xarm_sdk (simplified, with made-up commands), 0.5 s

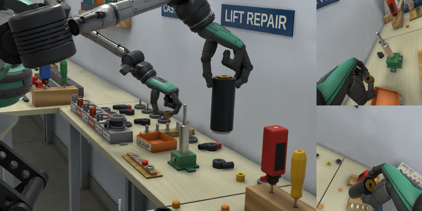R 609 -180 325, 1 -1 -100, 99 17 1, 44, tips 16 17 124, 24 76 125, 6 77 125, -10 43 56, -22 41 51. L 507 306 116, 15 -11 -98, -89 41 -19, 9, tips 18 -29 107, 18 -63 109, 7 -45 63, -10 -42 56, -22 -42 51. Camera 444 -1297 535, 2 97 -23, 100 -1 2
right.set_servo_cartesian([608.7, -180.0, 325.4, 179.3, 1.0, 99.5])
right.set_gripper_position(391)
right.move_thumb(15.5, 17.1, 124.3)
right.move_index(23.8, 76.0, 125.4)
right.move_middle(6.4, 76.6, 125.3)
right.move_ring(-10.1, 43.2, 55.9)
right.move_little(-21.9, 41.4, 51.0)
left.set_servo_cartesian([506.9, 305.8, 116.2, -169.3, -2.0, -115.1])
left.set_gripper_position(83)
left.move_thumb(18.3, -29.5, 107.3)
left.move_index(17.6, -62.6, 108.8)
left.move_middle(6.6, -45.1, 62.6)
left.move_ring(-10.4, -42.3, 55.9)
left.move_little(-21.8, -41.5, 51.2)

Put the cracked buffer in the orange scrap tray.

right.set_servo_cartesian([608.2, -179.8, 327.2, 179.3, 1.0, 99.5])
right.set_gripper_position(261)
right.move_thumb(16.5, 42.0, 118.3)
right.move_index(22.6, 64.9, 123.4)
right.move_middle(6.7, 63.9, 121.6)
right.move_ring(-10.2, 43.5, 55.7)
right.move_little(-21.3, 40.6, 51.7)
left.set_servo_cartesian([494.7, 344.8, 62.5, -167.1, 0.5, -130.2])
left.set_gripper_position(0)
left.move_thumb(19.6, -50.1, 95.1)
left.move_index(22.6, -40.7, 93.9)
left.move_middle(6.6, -45.1, 62.5)
left.move_ring(-10.6, -42.6, 55.5)
left.move_little(-21.4, -41.5, 51.2)
